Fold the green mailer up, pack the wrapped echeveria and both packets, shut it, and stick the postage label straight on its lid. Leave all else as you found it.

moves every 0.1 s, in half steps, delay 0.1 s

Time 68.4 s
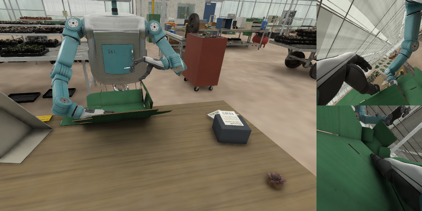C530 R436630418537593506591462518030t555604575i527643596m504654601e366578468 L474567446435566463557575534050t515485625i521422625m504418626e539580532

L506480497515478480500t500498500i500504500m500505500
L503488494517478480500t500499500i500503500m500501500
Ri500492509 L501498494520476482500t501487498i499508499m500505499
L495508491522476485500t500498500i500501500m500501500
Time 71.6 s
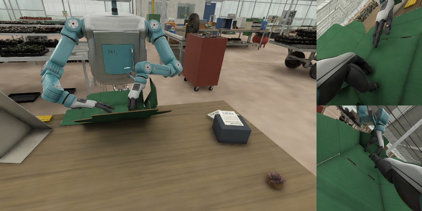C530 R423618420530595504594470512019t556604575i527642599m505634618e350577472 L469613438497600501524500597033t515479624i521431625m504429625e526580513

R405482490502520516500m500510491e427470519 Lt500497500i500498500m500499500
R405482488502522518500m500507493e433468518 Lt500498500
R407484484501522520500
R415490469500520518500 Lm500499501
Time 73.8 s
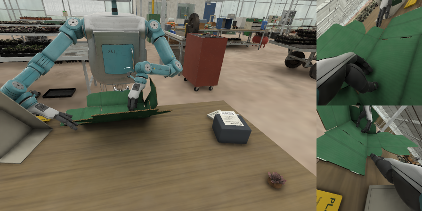C530 R388618396508600499599491487029t555604575i527643597m504653602e345565464 L469613438497600501524500597034t515479624i521430625m504429624e526580514

R545516494
R544512504
R525508521
R501504536500498500500
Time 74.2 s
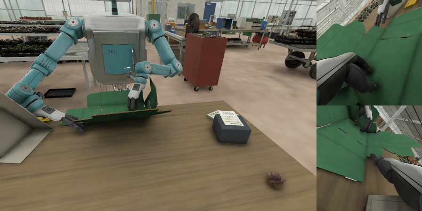C530 R396621395508600499599491486029t555604575i527643597m504653602e350566463 L469613438497600501524500597034t515479624i521430625m504429624e526580513

R486498545500496500500
R486490547500494498500 Lt500498500
R493478541500490498500
R504468535500490500500i501500499
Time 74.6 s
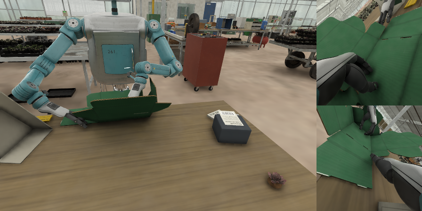C530 R395620404508600499599491489029t555604575i526643597m504653602e342570469 L469613438497600501524500597034t515479624i521430625m504429624e526580514

R516464530502490500500i501501499
R527468528502490500500e488490500
R537474523500490498500i501501499
R544480518500490498500i501501498
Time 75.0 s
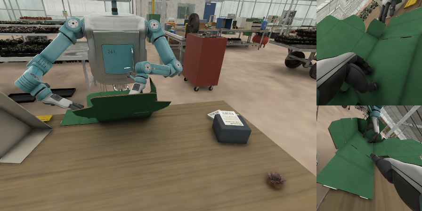C530 R397614410508600499600492495029t555604575i526643597m504653602e337568471 L469613438497600501524500597034t515479624i521430625m504429624e526580514

R551490515502490500500
R553498509502490500500
R554506501500488500500i500500501m501501498
R553514495500488500500m501502498
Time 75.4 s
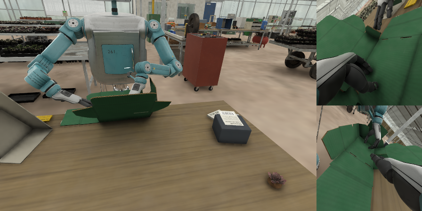C530 R408610414508600500600492502029t555604575i527644596m503652603e341569469 L469613438497600501524500597034t515479624i521430625m504429624e526580513

R548522488500490500500m501502498
R544528485500492500500
R534526484i500500499m500501499
R524524487m500499500
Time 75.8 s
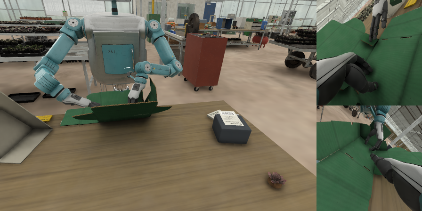C530 R418614413509600501599491510030t555604575i527644597m505654601e351570465 L469613438497600501524500597034t515479624i521430625m504429624e526580513

R513514492i500500499m500499500
hold
R500502498m500499501
Rm499501500
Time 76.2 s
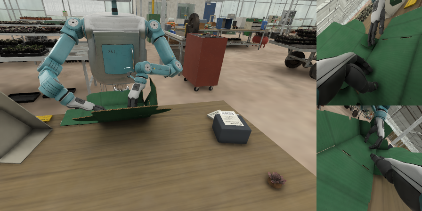C530 R421617411509600501599491511030t555604575i527643596m505654601e356570464 L469613438497600501524500597034t515479624i521430625m504429624e526580513

R498500500
R483488506500502500500m499499501
R466476514500504500500m499500500
R444474527500504500500m499499500
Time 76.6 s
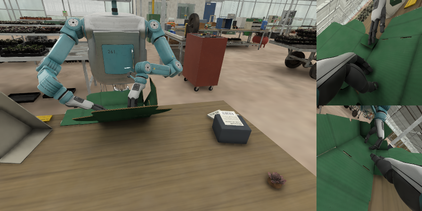C530 R419615412509600500599491510030t555604575i527643596m505654601e354570465 L469613438497600501524500597034t515479624i521430625m504429624e526580513

R429480537502504500500m499499501
R416486540503504494500
R409490535502504488500m500499501
R408492523503506478500
